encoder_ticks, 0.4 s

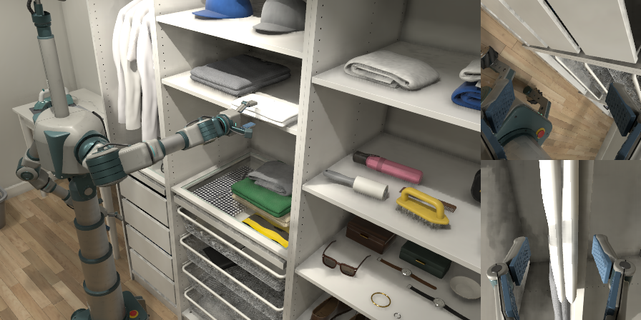R joints 41 122 -34 116 -6 3 33, 463 -495 1520, 99 15 -5, -5 0 -100, 69. L joints -30 27 -16 77 123 -8 146, 211 297 680, 63 -27 -73, 56 -50 66, 96. Torso joints 551. Base. Camera -422 -1555 2133, 54 68 -50, 79 -62 0
2510,3440,1661,3368,1977,2087,2423,69,1702,2359,1866,2920,3447,1958,3711,96,551,0,0,2048

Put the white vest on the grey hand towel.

2450,3417,1711,3347,1974,2067,2420,69,1702,2359,1867,2920,3447,1957,3711,96,551,0,0,2048
